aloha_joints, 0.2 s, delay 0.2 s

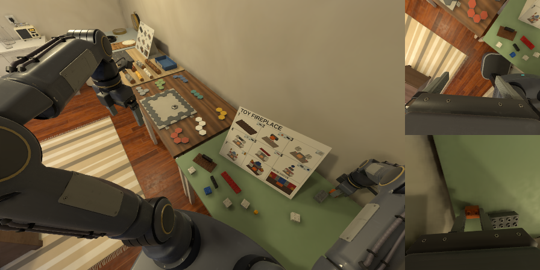R joints 15 59 -23 63 1 51 98, 557 -442 19, 0 -1 -100, -83 56 0, 30. L joints 25 -10 -1 91 -18 90 -28, 285 437 402, 0 0 -100, 0 -100 0, 110. Torso joints 554. Base. Camera 43 33 764, 59 27 -76, 42 -91 0
[0.440, -0.174, -0.019, 1.586, -0.315, 1.570, -0.485, 1.00, 0.264, 1.034, -0.394, 1.101, 0.015, 0.882, 1.713, 0.28, 0.554, 0.000, 0.000, 0.000]

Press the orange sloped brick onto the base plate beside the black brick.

[0.440, -0.174, -0.020, 1.586, -0.315, 1.570, -0.486, 1.00, 0.252, 1.010, -0.398, 1.112, 0.013, 0.898, 1.716, 0.00, 0.554, 0.000, 0.000, 0.001]
